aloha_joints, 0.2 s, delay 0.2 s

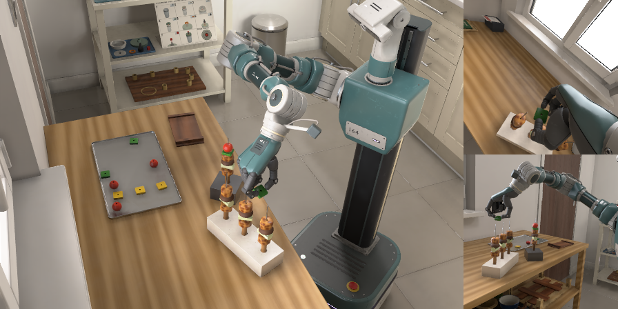R joints 122 29 -101 93 83 -76 78, 602 -18 990, 3 13 -99, 99 -17 1, 13, tips 18 28 106, 18 66 108, 6 45 65, -10 41 58, -22 41 53. Torso joints 493. Base. Camera 1335 469 1820, -61 -48 -63, -63 77 2
[2.127, 0.502, -1.764, 1.621, 1.457, -1.329, 1.357, 0.13, 0.018, 0.028, 0.106, 0.018, 0.066, 0.108, 0.006, 0.045, 0.065, -0.010, 0.041, 0.058, -0.022, 0.041, 0.053, 0.493, 0.000, 0.000, 0.000]

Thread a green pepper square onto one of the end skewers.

[2.107, 0.449, -1.756, 1.590, 1.449, -1.324, 1.371, 0.00, 0.018, 0.030, 0.105, 0.018, 0.062, 0.106, 0.006, 0.045, 0.065, -0.010, 0.041, 0.059, -0.021, 0.040, 0.053, 0.493, 0.000, 0.000, 0.000]
